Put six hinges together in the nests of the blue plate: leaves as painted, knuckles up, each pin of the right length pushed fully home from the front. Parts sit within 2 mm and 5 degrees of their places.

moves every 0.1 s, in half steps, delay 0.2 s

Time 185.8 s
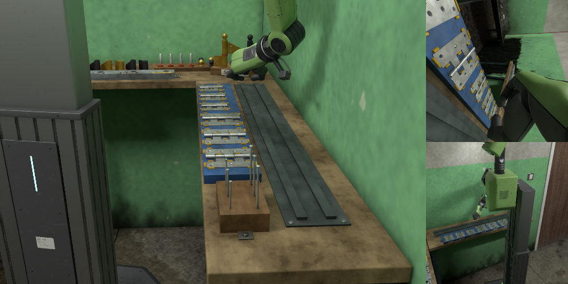C522 R520571549514559579401508512007t517531606i518563608m506544574r490541565e513473491

R498500499500500500500
R498500499
hold
B494500496
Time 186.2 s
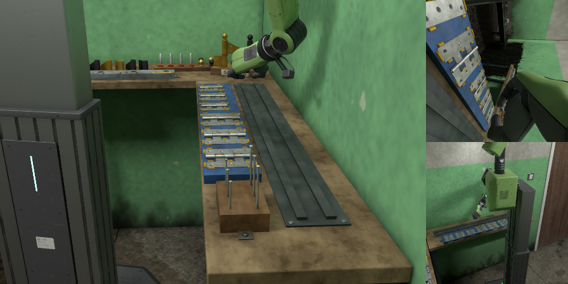C522 R520571549514559580401508512007t517531606i518563608m506544574r490541565e514473491

B485500488
B474500479
B464501471
R498498490 B454501464
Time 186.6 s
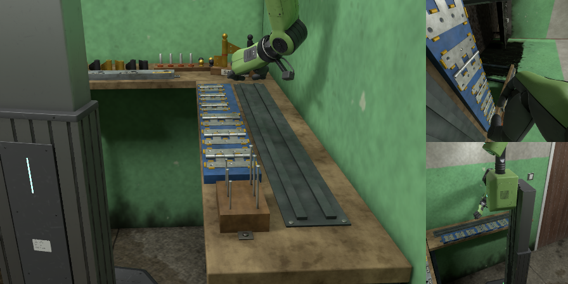C522 R519572540517559579401508515007t517531606i518563608m506544574r490541565e511473482

B447502459
R497500496 B441502455
B437503451
B435503449
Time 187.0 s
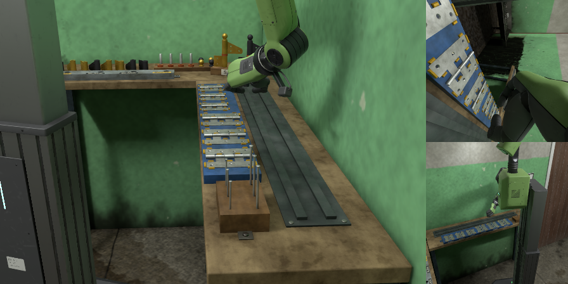C522 R516572502526559576404508527007t517531606i518563608m506544574r490541565e501473446

B434503449
B435503451
B438503452
B443503456
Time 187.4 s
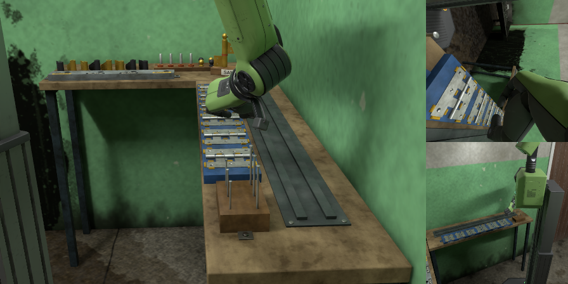C522 R504572455538559571410508542007t517531606i518563608m506544574r490541565e481473403

B450502462
B458502469
B467501475
R503500506 B477501483
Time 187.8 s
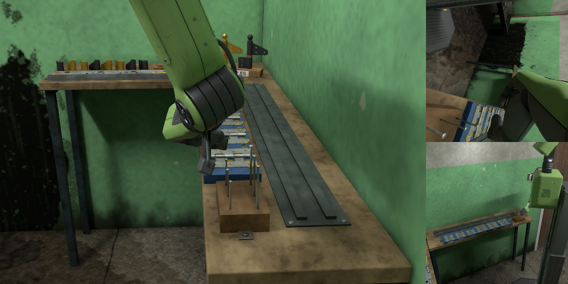C522 R490571421547558566415508553007t517531606i518563608m506544574r490541565e461473372

R503500506 B488501492
hold
hold
hold
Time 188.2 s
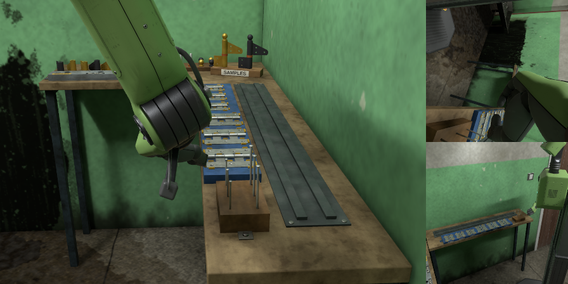C522 R486571412549559565417508555007t517531606i518563608m506544574r490541565e455473364

hold
hold
hold
hold
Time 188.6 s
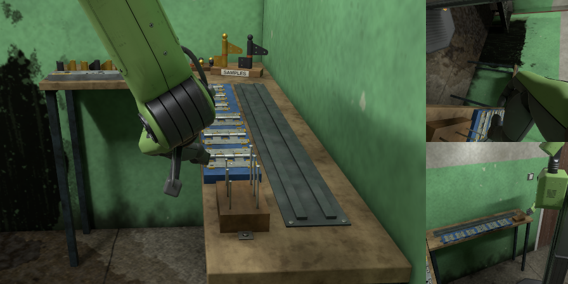C522 R486571413549559565417508555007t517531606i518563608m506544574r490541565e455473364

R501500503
hold
hold
R509500496504504497500
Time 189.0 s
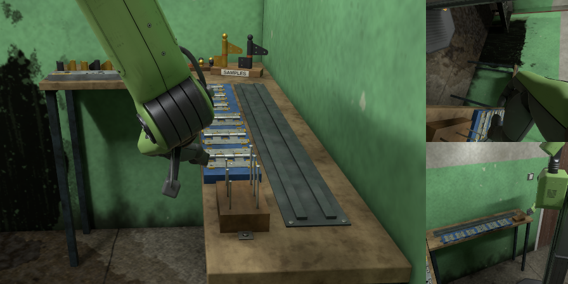C522 R486571413549559565417508555007t517531606i518563608m506544574r490541565e455473364

R521504491506508492500
R531508484511512488500
R536512478517518484500
R536520474524524481500
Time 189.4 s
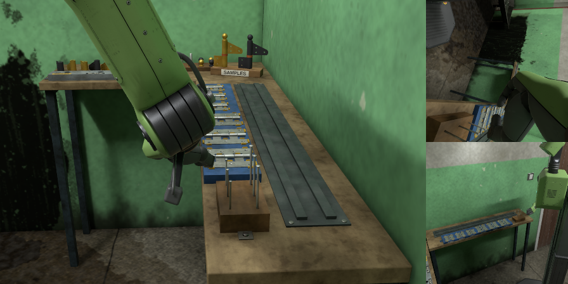C522 R491572411555553565421509560007t517531606i518563608m506544574r490541565e452478364

R531528476527528478500
R518534487525526479500
R507536499522524484500
R503530508516518490500
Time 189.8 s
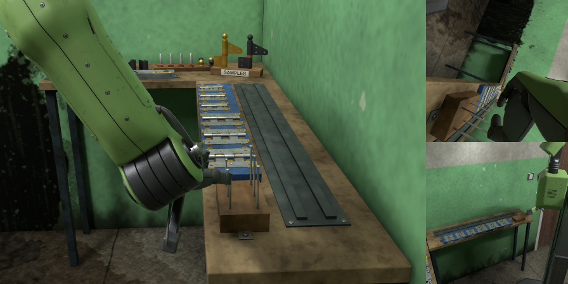C522 R498576406573532560435508575007t517531606i518563608m506544574r490541565e442496369

R504522513510514494500
R512516515506510497500
R518512516503508499500
R521506516500506500500
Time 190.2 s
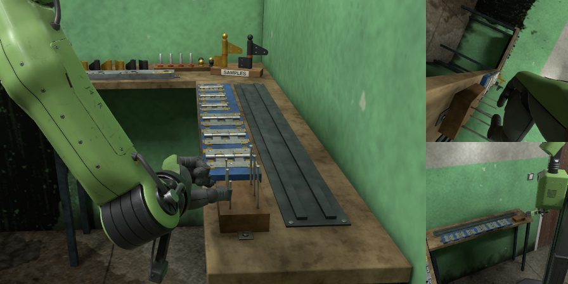C522 R499581408581522554444503583007t517531606i518563608m506544574r490541565e439507377

R519502512
R515500510
R511500506t500504500i500496500
R504500502500500500500t500505500i500495500
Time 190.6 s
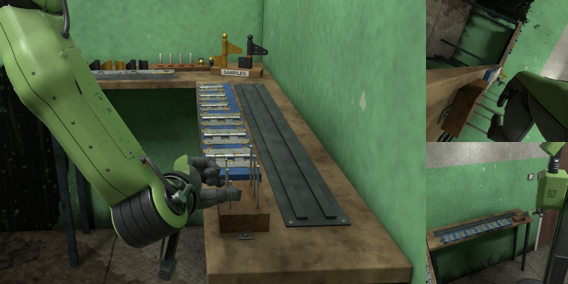C522 R504582411583522552446503584007t517531606i518563608m506544574r490541565e441508379

Ri500495500
R500498500i501495500
Ri501495500
Rt500501500i501495500
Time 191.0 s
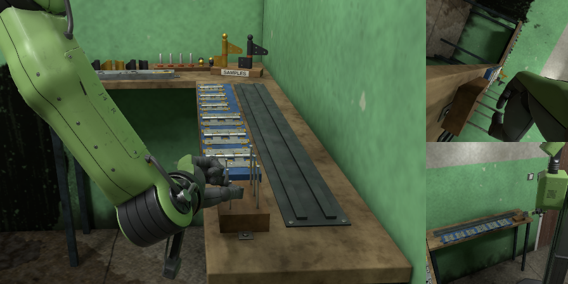C522 R504582411582522552446503584000t517536606i518558608m506543574r490541565e441508379

Rt500502500i500495499
Rt500503500
Rt500503500
Rt500504500
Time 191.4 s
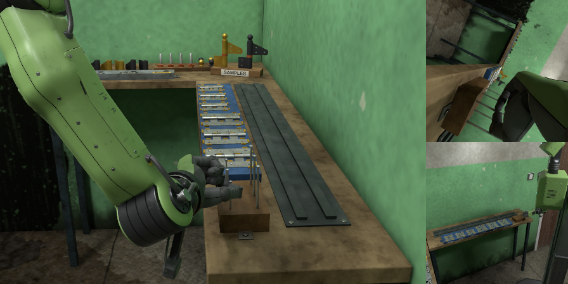C522 R504582411582522552446503584000t517538606i519553608m506543574r490541565e441508379

Rt500499500i500500501
Rt501503498i501496498m500500499
Rt501507495i502491494m500500497r500500497
Rt501506496i501493496
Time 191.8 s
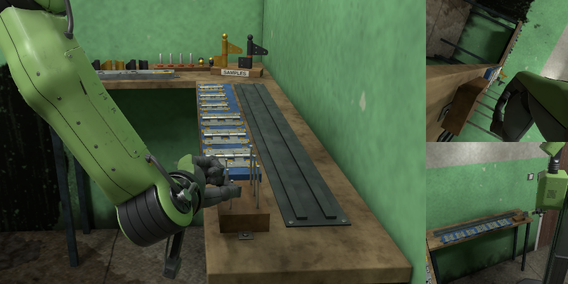C522 R504582411582522552446503584000t518539606i519552608m506543574r490541565e441508379

R500492500500498500500t501508496i502492496m500500497
R500484500500496500500i502492495m500500497r500500497
R498476499500492500500t501509495i501491494m500500497
R498470499500488500500m500500497r500500497
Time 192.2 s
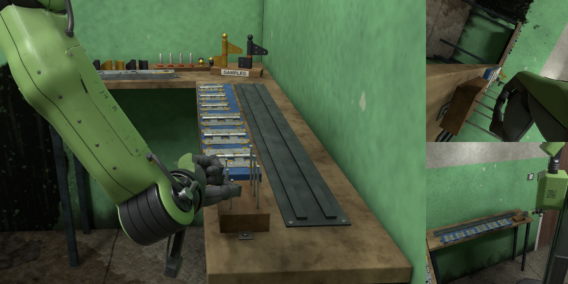C522 R504580411581522554444503583000t518540606i523552609m506544570r490541561e442507379

R500466500500484500500
R498462499498482499500t502510494i502490493m500500497r500501498
R485464499494476495500
R467470507488472485500t502511493i502489492m500500497r500501498
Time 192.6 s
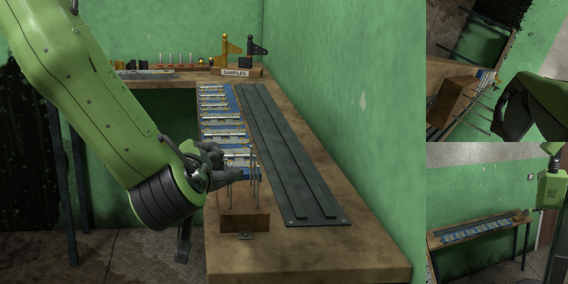C522 R504573411575522562436504577000t517540606i519552608m506544567r490541559e444500374

R444484529476468467500
R430498552466466453500m500501498r500501498
R434512569463472445500
R448522579464482440500
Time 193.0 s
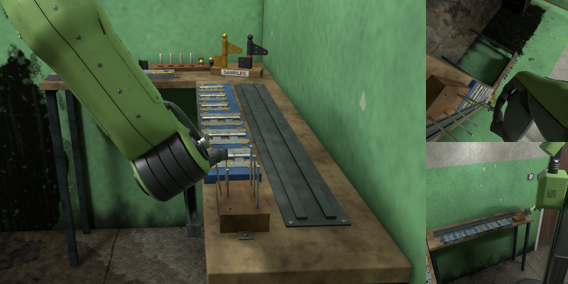C522 R493570417564519575424531557000t517540606i520552608m506544564r490542557e445488365

R459524578461488441500
R465522572458492442500
R468520565456496446500
R469520558456498450500
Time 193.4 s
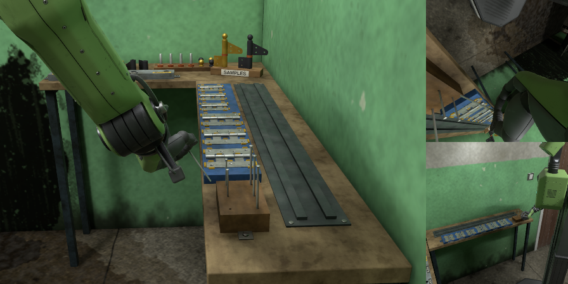C522 R483575434563513577443575534000t517540606i520552608m506545563r490543556e440486362

R469520551455498456500
R470522545453496464500
R473522542455496474500
R480524542457494482500
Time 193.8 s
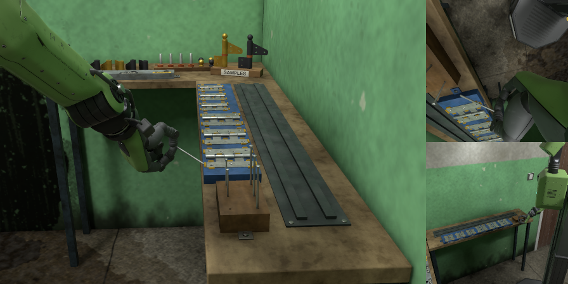C522 R477580446566516573473596504000t517540606i520552608m506545563r490543556e424499365

R486524540461492489500
R487524538464492495500
R490520533471494499500
R492512528481494501500
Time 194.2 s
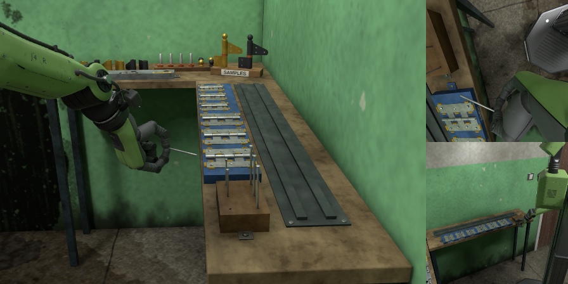C522 R473585455565531569483595474000t517540606i520552608m506545563r490543556e412512376

R494506515490496502500
hold
hold
R501500498500500500500
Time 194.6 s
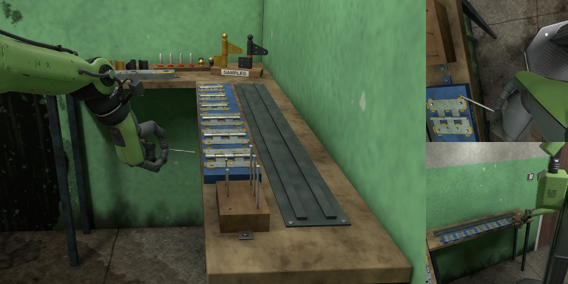C522 R472587459563538568483592465000t517540606i520552608m506545563r490543556e410516381

R500500500t503511494m500501499 B500500501
B504500507
B511500517
B519500527
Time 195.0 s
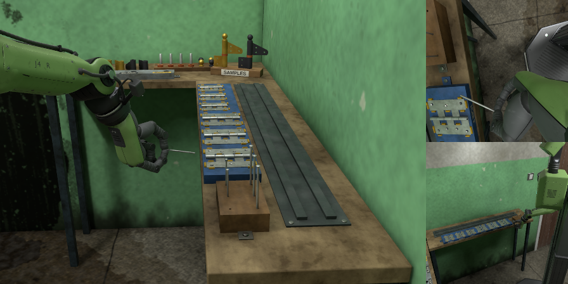C522 R472587460562537569484592465000t518540606i520552608m506545563r490543556e411516382

B526501535
B532501543
R500502504 B537501550
B542501558
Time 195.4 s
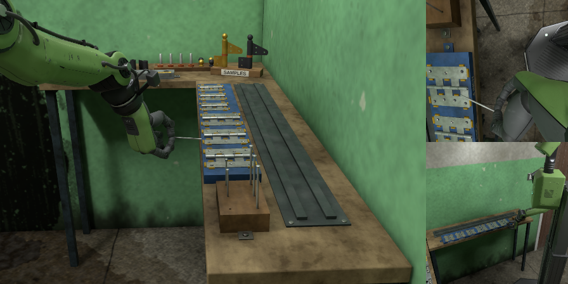C522 R475587488551538578489592463000t518540606i520552608m506546563r490543556e425516398

B544502565
B546502570
B546502570
R497498501 B545502569
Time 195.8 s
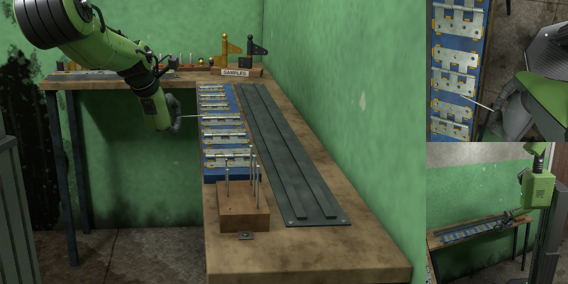C522 R473588522535538586496592461000t518540606i520552608m506546563r490543556e442516428

R497498501 B542502567
B538501561
B533501552
R500498496 B527500543
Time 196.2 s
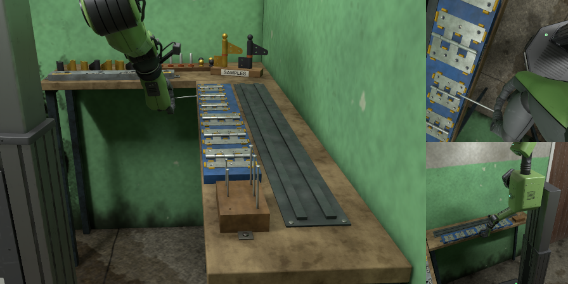C522 R464588560517538591505592461000t518540606i520552608m506546563r490543556e452516461

B520500533
B513500522
B505500511
R501498494
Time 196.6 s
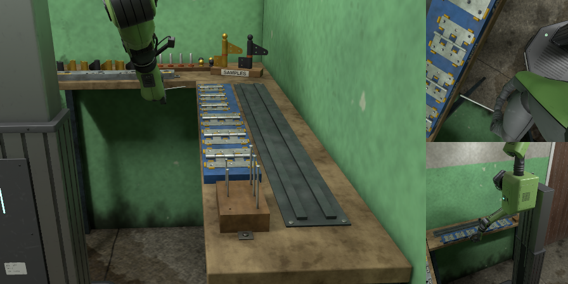C522 R456588577507538592509592462000t518540606i520552608m506546563r490543556e455516478

hold
R501500498
hold
hold
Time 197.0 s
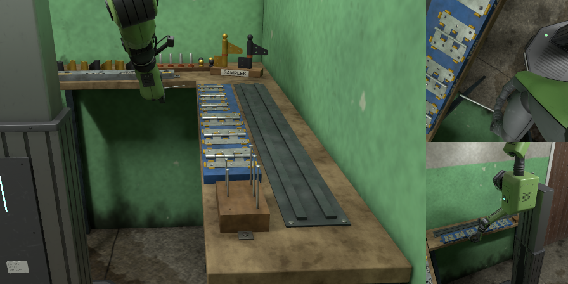C522 R456587576507537592509592462000t518540606i520552608m506546563r490543556e456516478

hold
hold
hold
R507504490502502501500
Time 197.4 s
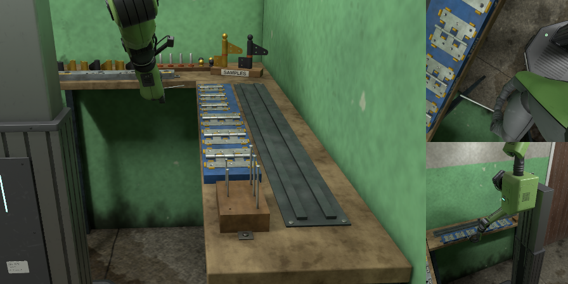C522 R456587577507538592509592462000t518540606i520552608m506546563r490543556e456516478

R516510479503504504500
R523516465505504507500
R528520456507506508500
R530520450506506510500
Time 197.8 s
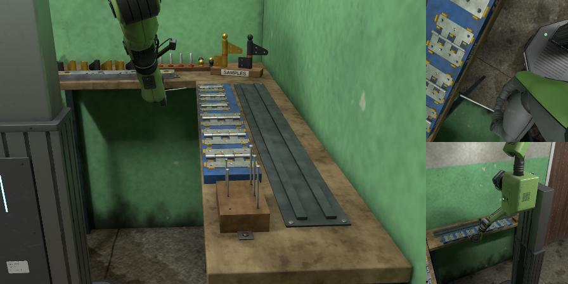C522 R459589573508536593505593464000t518540606i520552608m506546563r490543556e458513475

R529518452504504509500
R526516464505504507500
R519514476503502506500
R512512486503502504500
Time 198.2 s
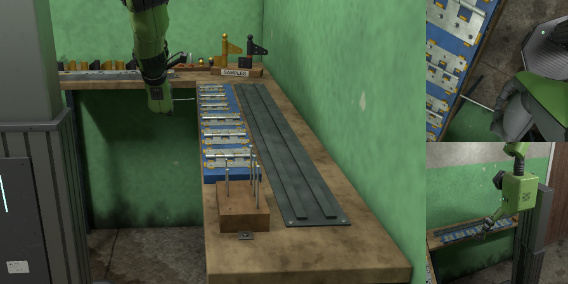C522 R465593563509532594498595468000t518540606i520552608m506546563r490543556e464507472

R508510493
R505508498
R504506502
R502504501500500500500
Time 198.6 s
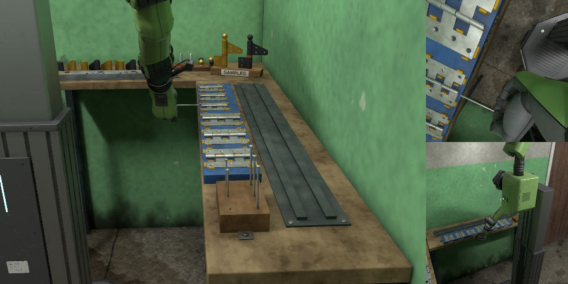C522 R467596561509531595496595469000t518540606i520552608m506546563r490543556e464507472

hold
hold
R502498501502500501500
R504498500
R504500500
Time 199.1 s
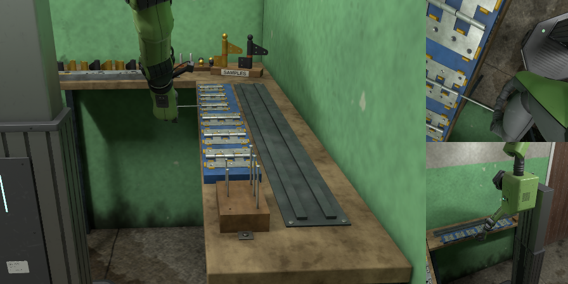C522 R468596561509531595496595470000t518540606i520552608m506546563r490543556e464507472

R506500501
R511500501502500501500
R513500500t504511494
hold
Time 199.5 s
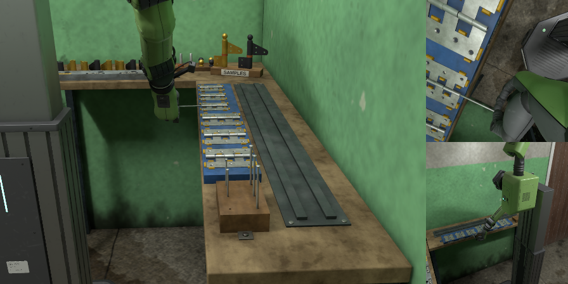C522 R469596561509530595496595471000t518540606i520552608m506546563r490543556e466507472

hold
hold
R506500501501500498500
R515500501
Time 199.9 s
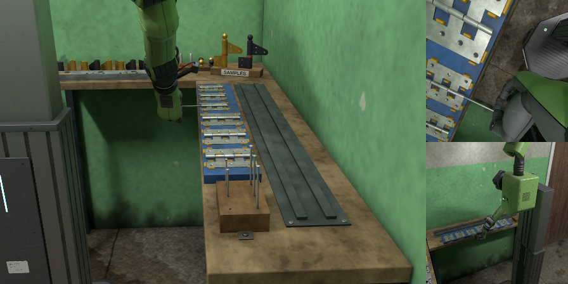C522 R470596561509529595495596471000t518540606i520552608m506546563r490543556e466506473

R524500501503500499500
R529502501
R529502501503500499500
R526500502
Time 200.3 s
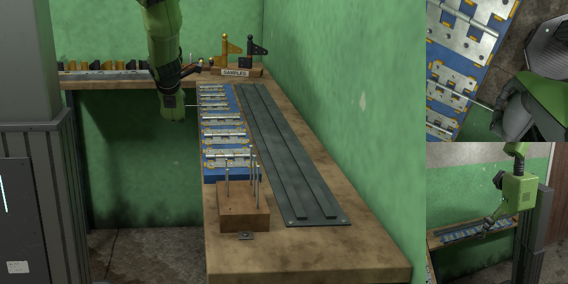C522 R474596561509528596496596472000t518540606i520552608m506546563r490543556e469505474

R519500503502500501500
R512500502
R506500501
hold
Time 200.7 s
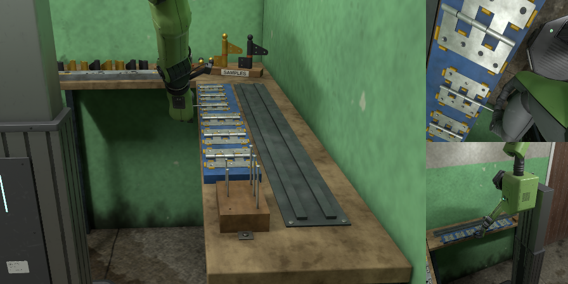C522 R479596562509526596496596474000t518540606i520552608m506546563r490543556e472504475

hold
R500500500500500500500t503509495i501491494
Rt501503498i500497498
Rt500499500i500501500
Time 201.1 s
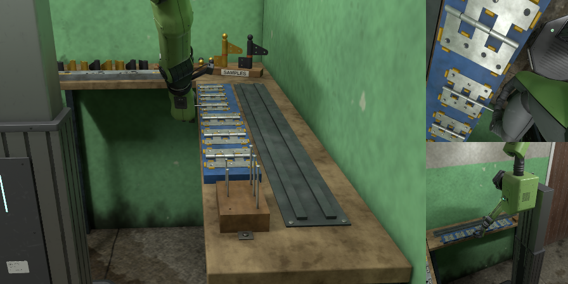C522 R480596562509527596496596474000t518540606i520552608m506546563r490543556e472504475

Rt500498500i501502500
Rt500496500i501504500
Rt500495500i500506500m500500501
Rt500494501i499509500m500499505r500498505
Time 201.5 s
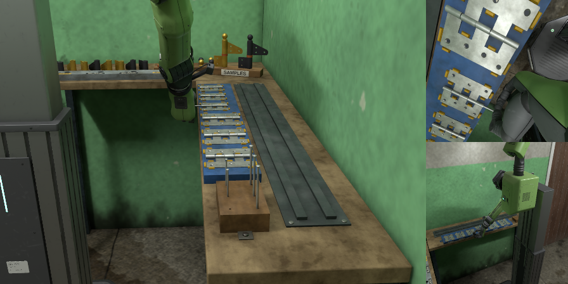C522 R480596562509526596496596474000t519538606i520553608m506546563r490543556e472504475

Rt499496500i498507500m500498507r500497506
Ri498504500m500498507r500498507
Rm500499506r500500505
Rm500500505r500500504
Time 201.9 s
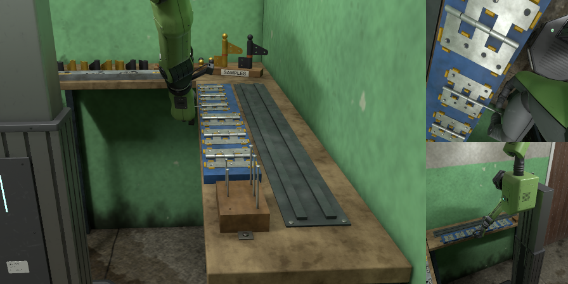C522 R480596562509526596496596474005t518533607i519562608m506544568r490540561e472504475

R500498496
R501496489496500500500
R502494479494500499500
R498492474493502501500t500504500i501496500
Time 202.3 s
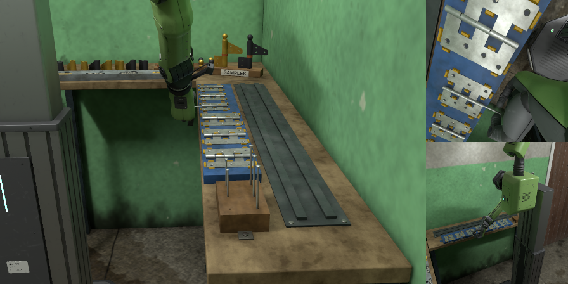C522 R480596561509527596496596473006t518532606i518562608m506543574r490540566e473503475

R482486479494512511500t500505500i501495500
R462482491501524521500i501495500
R449482516507540535500i500495500
R443480540513554545500i500495500
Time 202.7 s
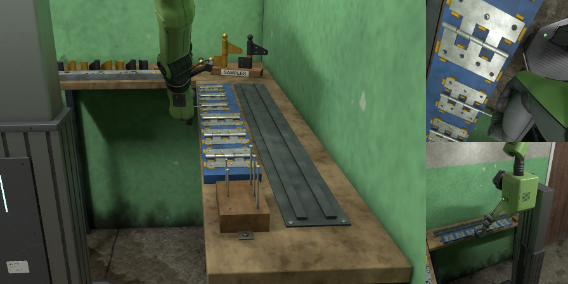C522 R477594556513532594489595470000t518536606i519559608m506544574r490540566e473500472

R447484558515562549500i500495500
R453488568514564550500t500502500i501496499
R459492574513564549500t500503500
R463494575510564550500t500504500
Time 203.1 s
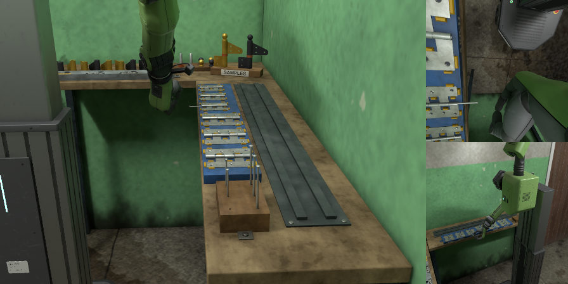C522 R467590566540532586449586491000t518537606i519553608m506544574r490540566e464508473

R461492579512562551500t500504500i500499500
R461492579511562553500t500500499i500499499
R461492579510562555500t500502498i500497498m500500498r500501498
R461490579510560555500m500500497r500500497
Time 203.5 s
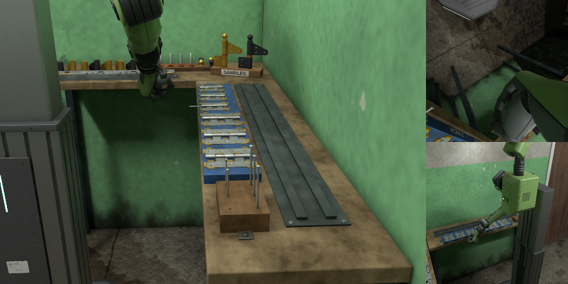C522 R460589582562546564425560529000t518540607i520552608m506544574r490540566e454520484

R461490579509558557500i500497499m500500497
R462490577507558556500m500500497r500500497
R464488574506554553500m500500497
R468488569507546547500
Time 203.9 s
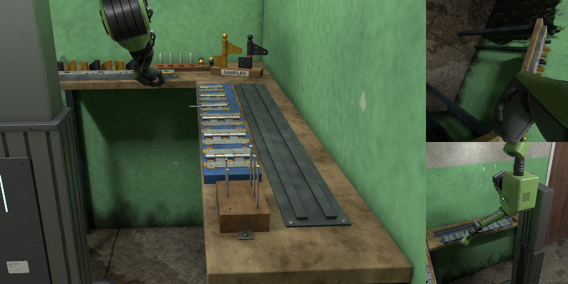C522 R452588599561569539430525566000t517540606i519551607m506544571r490540563e447528499

R475490557506536537500r500501499
R480492542502526526500
R489496521502514514500
Rt500502499
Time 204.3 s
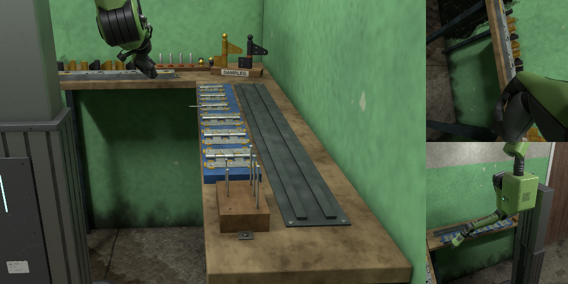C522 R445586613547585525450502587000t517540606i519551608m507544569r490541561e443531510

hold
Rt500501499i500499499
hold
hold
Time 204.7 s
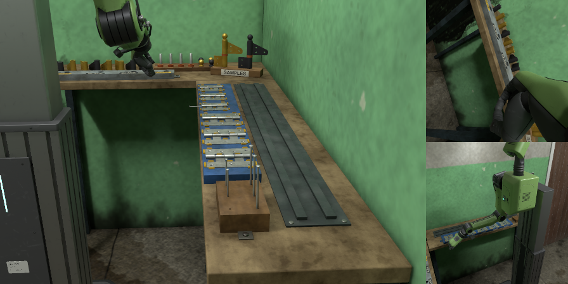C522 R444586614544587523453500589000t517540606i519551608m507544569r490541561e442531511

B498500496
B492500484
B483501466
R503498495 B474501450
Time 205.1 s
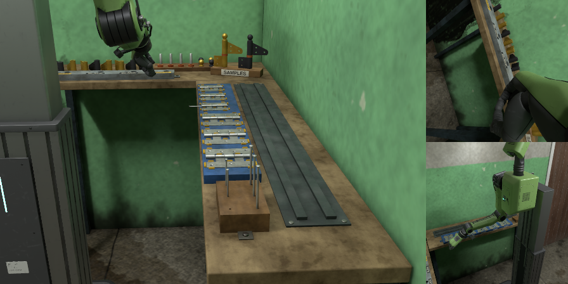C522 R446586612545587522455500589000t517539606i519551607m507544569r490541561e443531508

B469502441
R502498492 B466502435
B466502435
B469502441
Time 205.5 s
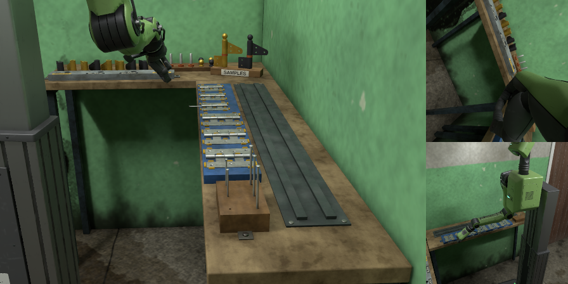C522 R465586586548587514471500596000t517539606i519551607m507544569r490541561e443531485

Ri500498499 B474501450
R498500504 B481501464
R500500504 B489500480
hold
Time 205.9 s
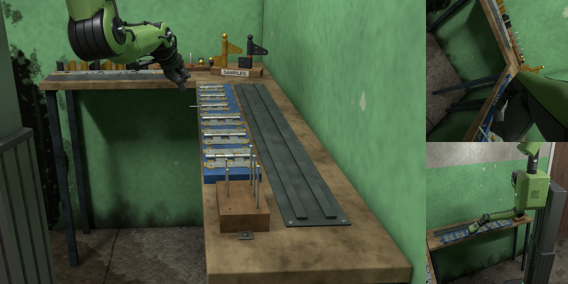C522 R477586560550587507486500599000t517539606i519551607m507544569r490541561e440531464

R501502507
hold
hold
R499498497
